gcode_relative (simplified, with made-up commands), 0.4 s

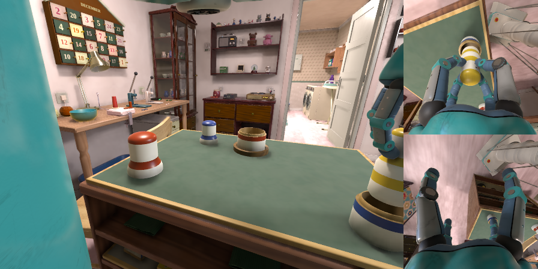R 346 -236 1239, 0 0 -100, 0 100 0, 126, tips 0 -73 123, 72 0 123, 0 72 123, -72 0 123. L 456 97 1117, 0 0 -100, -50 -86 1, 25, tips 0 19 122, 20 0 122, 0 -19 122, -19 0 122. Base. Head 54 17. Camera 131 76 1201, 56 77 -30, 81 -59 0

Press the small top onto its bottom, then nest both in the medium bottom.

T2 G91 G1 X1.3 Y0.1 Z-27.2 A0.0 B0.0 C0.0 S9.9
